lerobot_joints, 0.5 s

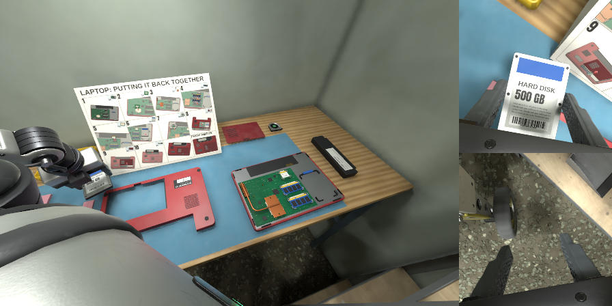R joints -39 0 10 54 -145 9 -51, -36 -281 498, 15 -5 -99, 15 -99 8, 60. L joints 65 126 -103 132 -128 52 89, 167 533 931, 15 33 -93, 92 -40 0, 69. Torso joints 475. Base. Head 28 47. Camera 110 37 1348, 60 32 -73, 47 -88 0
{"right_j1.pos": -38.9, "right_j2.pos": 0.4, "right_j3.pos": 10.5, "right_j4.pos": 54.2, "right_j5.pos": -145.2, "right_j6.pos": 8.5, "right_j7.pos": -50.7, "right_grip.pos": 54, "left_j1.pos": 64.9, "left_j2.pos": 126.5, "left_j3.pos": -103.1, "left_j4.pos": 131.7, "left_j5.pos": -128.1, "left_j6.pos": 52.0, "left_j7.pos": 89.3, "left_grip.pos": 63, "t1.pos": 475.1, "forward.pos": 0.0, "left.pos": 0.0, "turn_left.pos": 0.0, "pan.pos": 28.0, "tilt.pos": 47.0}

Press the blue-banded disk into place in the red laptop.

{"right_j1.pos": -38.8, "right_j2.pos": 0.5, "right_j3.pos": 10.4, "right_j4.pos": 54.1, "right_j5.pos": -145.1, "right_j6.pos": 8.5, "right_j7.pos": -50.7, "right_grip.pos": 54, "left_j1.pos": 69.6, "left_j2.pos": 102.3, "left_j3.pos": -97.6, "left_j4.pos": 137.6, "left_j5.pos": -128.3, "left_j6.pos": 77.9, "left_j7.pos": 118.9, "left_grip.pos": 52, "t1.pos": 475.1, "forward.pos": 0.0, "left.pos": 0.0, "turn_left.pos": 0.0, "pan.pos": 27.9, "tilt.pos": 47.0}
